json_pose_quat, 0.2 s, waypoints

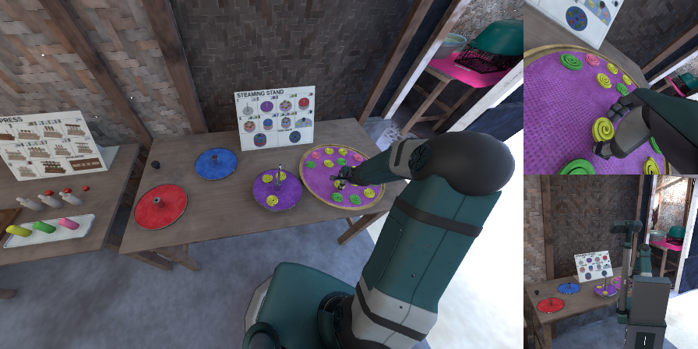R 591 57 21, 0 0 -100, 100 8 0, 51, tips 15 13 125, 21 79 125, 4 78 126. Base. Head 24 53. Camera 8 203 709, 55 25 -80, 41 -91 0
{"arm": {"position": [0.591, 0.057, 0.021], "rotation": [0.001, -0.679, -0.734, 0.000], "gripper": 0.051, "thumb": [0.015, 0.013, 0.125], "index": [0.021, 0.079, 0.125], "middle": [0.004, 0.078, 0.126]}, "base": [0.000, 0.000, 0.000], "head": [0.422, 0.921]}

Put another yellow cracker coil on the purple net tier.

{"arm": {"gripper": 0.035, "thumb": [0.016, 0.025, 0.124], "index": [0.021, 0.074, 0.125], "middle": [0.004, 0.076, 0.125]}}
